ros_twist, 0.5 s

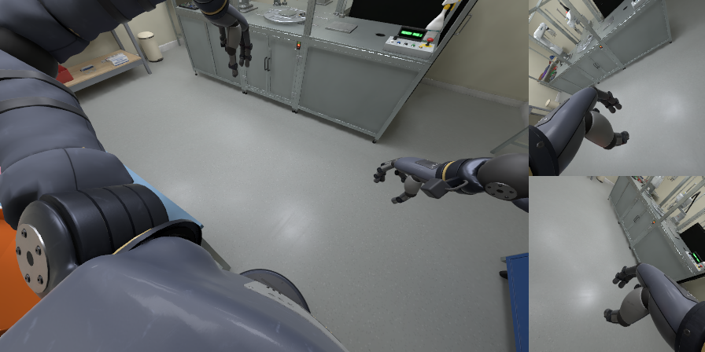R 502 -118 144, 0 1 -100, 71 70 0, 52, tips 15 13 124, 24 81 125, 6 80 126, -10 40 66, -22 39 59. L 513 361 344, 0 2 -100, -97 -22 0, 46, tips 15 -16 125, 24 -77 126, 6 -77 125, -10 -40 66, -21 -39 60. Base. Head 32 54. Camera 111 38 554, 50 30 -81, 52 -85 0

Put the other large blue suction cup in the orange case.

right_twist: {linear: {x: -0.001, y: 0.002, z: 0.000}, angular: {x: 0.00, y: 0.00, z: 0.00}}
right_gripper: {position: 0.052}
right_thumb: {thumb_x: 0.000, thumb_y: 0.000, thumb_z: 0.000}
right_index: {index_x: 0.000, index_y: 0.000, index_z: 0.000}
right_middle: {middle_x: 0.000, middle_y: 0.000, middle_z: 0.000}
right_ring: {ring_x: 0.000, ring_y: 0.000, ring_z: 0.000}
right_little: {little_x: 0.000, little_y: 0.000, little_z: 0.000}
left_twist: {linear: {x: 0.000, y: 0.001, z: -0.001}, angular: {x: 0.00, y: 0.00, z: 0.00}}
left_gripper: {position: 0.046}
left_thumb: {thumb_x: 0.000, thumb_y: 0.000, thumb_z: 0.000}
left_index: {index_x: 0.000, index_y: 0.000, index_z: 0.000}
left_middle: {middle_x: 0.000, middle_y: 0.000, middle_z: 0.000}
left_ring: {ring_x: 0.000, ring_y: 0.000, ring_z: 0.000}
left_little: {little_x: 0.000, little_y: 0.000, little_z: 0.000}
cmd_vel: {linear: {x: -0.185, y: 0.013}, angular: {z: -0.296}}
head: {pan: 0.00, tilt: 0.00}
